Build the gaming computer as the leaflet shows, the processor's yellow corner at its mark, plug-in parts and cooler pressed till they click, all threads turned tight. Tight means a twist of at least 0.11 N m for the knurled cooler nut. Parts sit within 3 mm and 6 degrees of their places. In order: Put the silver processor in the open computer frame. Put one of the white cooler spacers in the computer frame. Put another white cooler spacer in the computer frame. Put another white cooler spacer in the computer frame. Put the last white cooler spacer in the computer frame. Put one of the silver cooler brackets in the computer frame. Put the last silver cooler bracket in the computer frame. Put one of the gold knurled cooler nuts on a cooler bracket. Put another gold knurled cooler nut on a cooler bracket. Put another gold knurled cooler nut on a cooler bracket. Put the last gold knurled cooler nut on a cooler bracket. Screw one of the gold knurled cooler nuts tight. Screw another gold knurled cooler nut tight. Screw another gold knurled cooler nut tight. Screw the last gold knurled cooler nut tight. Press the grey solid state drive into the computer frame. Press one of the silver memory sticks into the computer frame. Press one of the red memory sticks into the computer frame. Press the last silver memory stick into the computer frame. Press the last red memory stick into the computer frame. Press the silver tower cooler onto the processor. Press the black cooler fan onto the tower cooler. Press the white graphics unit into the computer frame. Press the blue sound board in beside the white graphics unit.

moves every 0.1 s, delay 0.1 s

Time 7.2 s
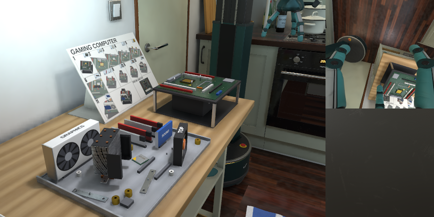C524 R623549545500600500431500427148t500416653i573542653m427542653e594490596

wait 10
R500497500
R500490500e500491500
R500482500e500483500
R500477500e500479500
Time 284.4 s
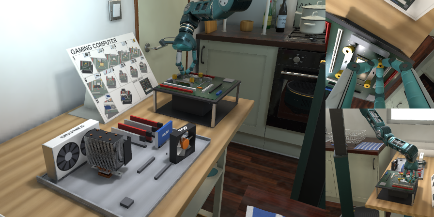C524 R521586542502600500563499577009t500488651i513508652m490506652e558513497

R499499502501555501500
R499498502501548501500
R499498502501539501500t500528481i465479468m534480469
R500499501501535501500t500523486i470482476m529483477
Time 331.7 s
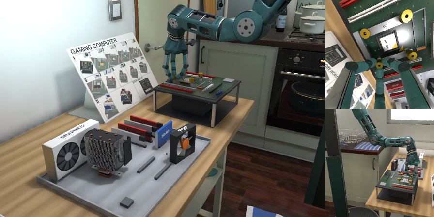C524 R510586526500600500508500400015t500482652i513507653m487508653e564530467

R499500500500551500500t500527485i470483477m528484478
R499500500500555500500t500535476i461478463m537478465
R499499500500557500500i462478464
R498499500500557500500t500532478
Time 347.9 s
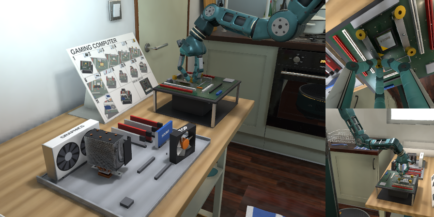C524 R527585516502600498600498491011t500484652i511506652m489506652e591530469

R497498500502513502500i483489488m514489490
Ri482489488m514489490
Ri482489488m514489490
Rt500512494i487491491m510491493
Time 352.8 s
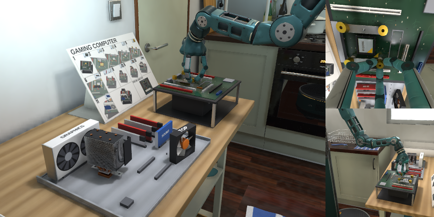C524 R526585516500600500552500414017t500484653i516509652m486508652e589532462

R500500499500507500500i496498500m504498500
R500500499499523500500t500504498i498499499m503498498
R500500499499540500500t500511496i491495495m510494494
R500501500500551499500t500516493i485491491m516491490
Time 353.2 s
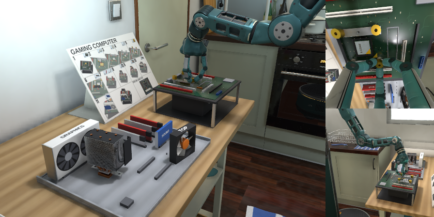C524 R526585515499600499531499405014t500484653i514508652m488507652e588531462

R500500500500555499500t500517492i483490490m518490489
R500500500500557499500
R500500500500557500500i485491491
R500500500500556500500
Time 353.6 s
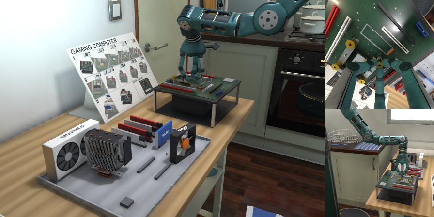C524 R526585516499600500454499411011t500485653i512507651m489506652e577524466

R501499499500557501500
R501499499501557503500
R501499498501556506500
R502498499496554509500
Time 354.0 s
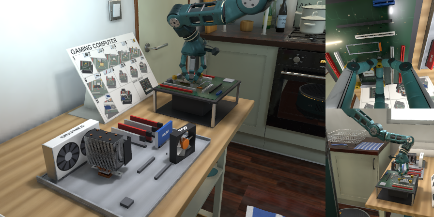C524 R526585516496600503404497473011t500485653i512507651m489506652e566510474

R503498499491553511500
R502498500487553511500
R501498499487554508500
R500498498491554502500
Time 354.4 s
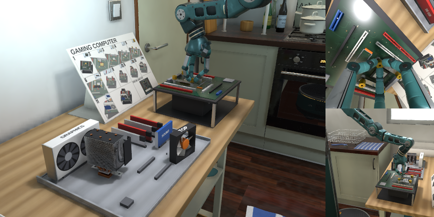C524 R527585516483599499414486549012t500486652i513507652m489507652e569507483

R499499498496555495500
R497499498498555492500
R497499498497555491500
R497500499496555493500
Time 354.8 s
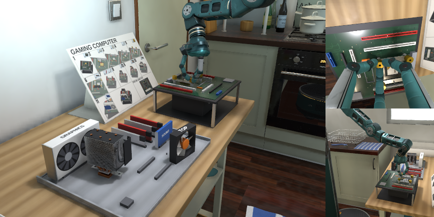C524 R527585516492600504474494596012t500486652i513507652m489507652e572507486

R497500500495556495500
R498500500496557498500
R498500499499557500500
R499500499501557501500t500516491i485492490
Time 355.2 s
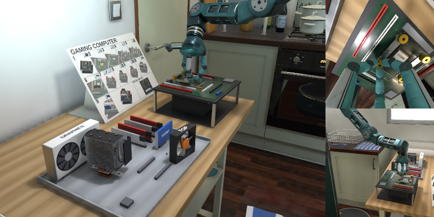C524 R527585516501600500551500586011t500486653i512507651m489507652e578514485

R499500499501557501500
R499500500501557501500
R499499500501557501500i484492491
R499499500501557501500
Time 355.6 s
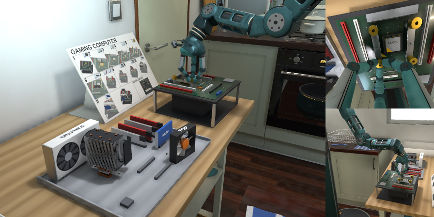C524 R526585515501600499598499521011t500486652i513507651m489506652e588527474

R499499500501552500500
R499499501502534500500i484492491
Rt500517491i484492491
Ri484492491m517491489
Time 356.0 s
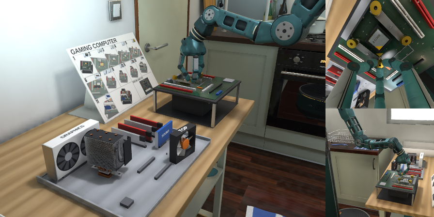C524 R526585515500600499593499462011t500486652i513507651m489506652e592532466

R499499501501500500500i484492491
Ri484492491m517491489
Rt500513494i488494494m513493493
Rt500504498i496498498m505498498
R500499501501499500500t500499500i501500500m499500500
R500499501500495500500t500499500
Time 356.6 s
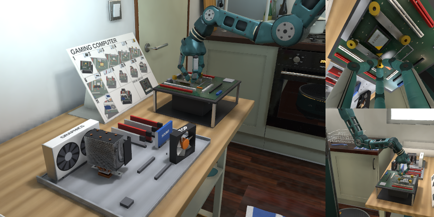C524 R526585515500600499592500462013t500485653i514508652m488507652e592532466

R500500501500489500500t500498500i501501500m499501500
R500500500500476500500t500498499i502501499m498501499
R500500500500463500500t500494499i505503499m494503499
R500501501500452500500t500493500i508504500m493504500
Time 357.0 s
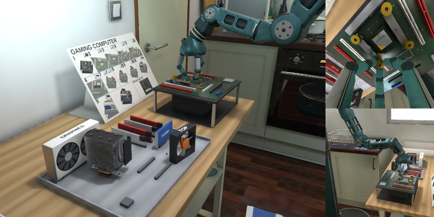C524 R526585515500600500599500486018t500482652i516509651m486508652e592531467

R500501500500446500500i506503501
R500500501500444500500i502501501
R499499501499443500500
R499499501499444500500
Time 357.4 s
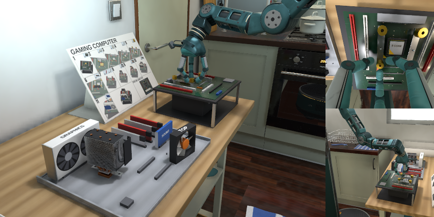C524 R526585516501600501581499559031t500476653i522513652m480512652e587525476

R500499500500444501500
R500499499503443502500
R500499499505444504500
R501499499505445507500
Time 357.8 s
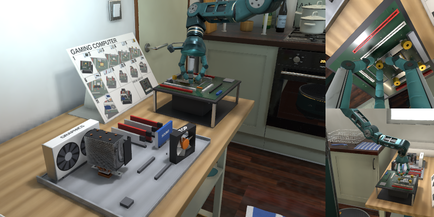C524 R526585516497600503512497599031t500476653i521512652m480512652e576511486

R502499499503445509500
R502499500502445510500
R501499501503444509500
R500500500506445502500
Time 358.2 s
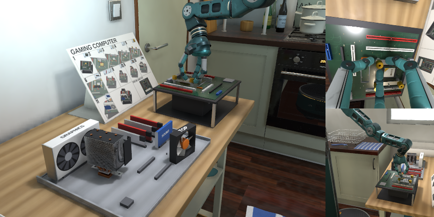C524 R527585516482598500439489578031t500476653i521512652m480512652e572508486

R498500498510446495500
R497500498513446490500
R497500498512447489500
R497501498507446490500
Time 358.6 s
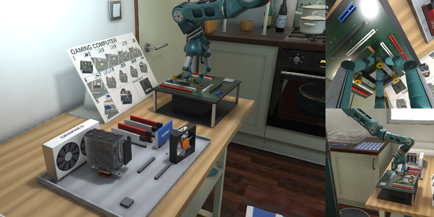C524 R527585516490599501401490510031t500476653i521512652m480512652e567507481

R498501500502444492500
R499501501500443495500
R500501500500444497500
R500500499500444499500
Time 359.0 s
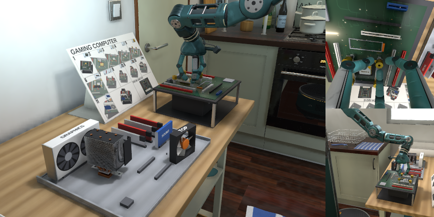C524 R526585516499600500423499436031t500476653i521512652m480512652e567513472

R500500499500443500500
R501500499500443501500
R501500500501444501500
R501500500501444501500
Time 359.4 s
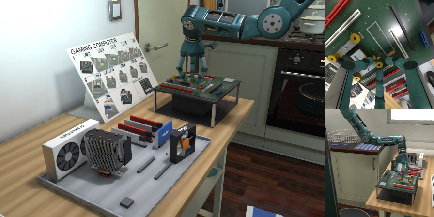C524 R526585515500600499494499400031t500476653i521512652m480512652e580526465

R501500501500448500500
R500500501500466500500
R500500501500487501500
hold
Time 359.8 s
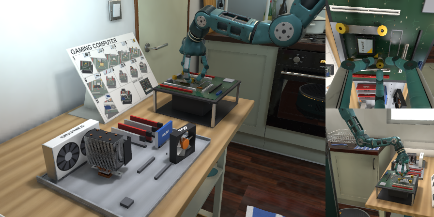C524 R526585516500600500552500415031t500476653i521512652m480512652e588532463

hold
Rt500503500i499499501m502499500
Rt500505500i497498501m504498500
Rt500505500i496498500
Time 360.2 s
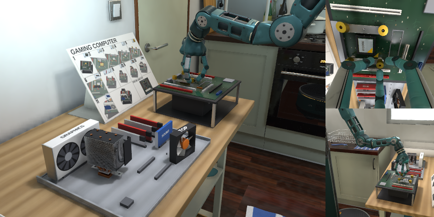C524 R526585516500600500552500415029t500478653i521512653m480511652e589532463

Rt500505500i495497500m504497500
Rt500505500i495497500m504497500
R500500499500501500500t500505500i495497500m504497500
R500500499500502500500t500505500i495497500m505497500
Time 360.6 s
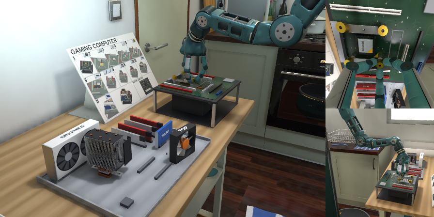C524 R526585516500600500552500415017t500484653i515509653m485508653e589532463

R500500499500507500500t500500499i499499500m505497500
R500501499500523500500t500504498i496497498m503498498
R500501499500540499500t500510495i488493493m510494493
R500501500500551499500t500515493i483490490m515491490
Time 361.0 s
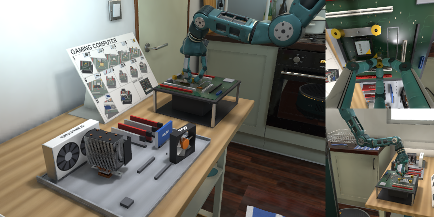C524 R526585515499600499531500405014t500484653i513508653m488507653e588531462

R500500500500555500500t500518491i482489488m518490488
R500500500500557500500m517490489
R500500500500557500500
R500499500500557500500t500517492
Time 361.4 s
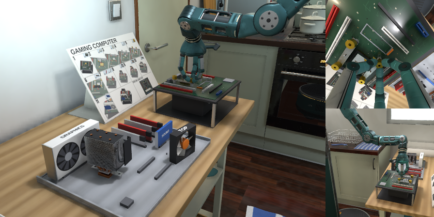C524 R526585515499600500454499411011t500485653i512507652m489506652e577524466

R500499500500556501500
R501499499501556503500
R501499499501556506500t500515493i486491492m513491492
R502498499496555509500t500512494i489492494m511492494
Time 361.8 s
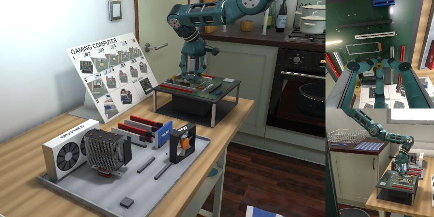C524 R526585516496600503404497472011t500485653i512507652m489507652e566511474

R502498500491553511500i489492494m511492494
R502498500487553511500t500513494i488492493m513491492
R501498500487553508500t500515493i486490491m515490490
R500498499491554502500t500516492i483489489m516489489
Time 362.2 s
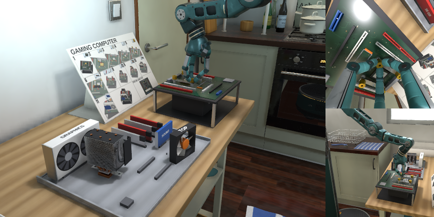C524 R526585516483599499414486549012t500486652i513507653m488507652e568507483

R499499498496555495500i482488488m517488489
R498499498498555491500i482488488m516488489
R497499498497555491500i482488488m516488489
R498499499495555493500i483488488m516488489
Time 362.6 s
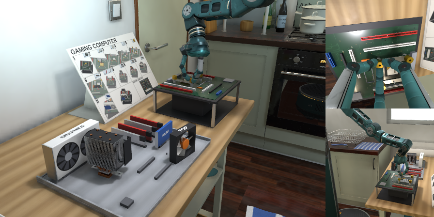C524 R526585516492600504474494596011t500486652i512507653m488507652e572507487

R498499499495555495500i483488488m516488489
R498500499496556498500i483488489m516488489
R499500499498557500500i484488489m516488489
R499499499500557501500i484488489m516488489
